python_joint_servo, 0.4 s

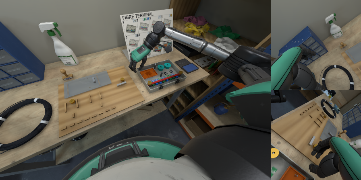R joints 71 53 -69 90 110 -74 -73, 485 -167 991, 10 4 -99, -20 98 1, 22, tips 15 28 125, 24 65 125, 6 65 126, -10 40 66, -22 39 59. L joints 93 86 -41 117 89 -105 37, 361 378 1302, 0 -1 -100, -99 -16 0, 96, tips 15 12 123, 21 -106 124, 4 -106 125, -13 -107 122, -28 -104 102. Torso joints 318. Base. Head -18 52. Camera 95 -23 1363, 54 -19 -82, -30 -95 2
right.servo_j([1.239, 0.917, -1.203, 1.572, 1.923, -1.291, -1.275])
right.gripper.move(0.022)
right.move_thumb(0.015, 0.028, 0.125)
right.move_index(0.024, 0.065, 0.125)
right.move_middle(0.006, 0.065, 0.126)
right.move_ring(-0.010, 0.040, 0.066)
right.move_little(-0.022, 0.039, 0.059)
left.servo_j([1.631, 1.500, -0.708, 2.035, 1.551, -1.840, 0.639])
left.gripper.move(0.096)
left.move_thumb(0.015, 0.012, 0.123)
left.move_index(0.021, -0.106, 0.124)
left.move_middle(0.004, -0.106, 0.125)
left.move_ring(-0.013, -0.107, 0.122)
left.move_little(-0.028, -0.104, 0.102)
torso.move(0.318)
base.move(0.000, 0.000, 0.000)
head.move(-0.307, 0.906)

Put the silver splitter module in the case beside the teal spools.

right.servo_j([1.279, 0.786, -1.230, 1.460, 1.960, -1.458, -1.529])
right.move_thumb(0.015, 0.028, 0.124)
right.move_index(0.024, 0.065, 0.126)
right.move_little(-0.021, 0.040, 0.059)
left.servo_j([1.629, 1.502, -0.709, 2.037, 1.552, -1.837, 0.639])
torso.move(0.319)
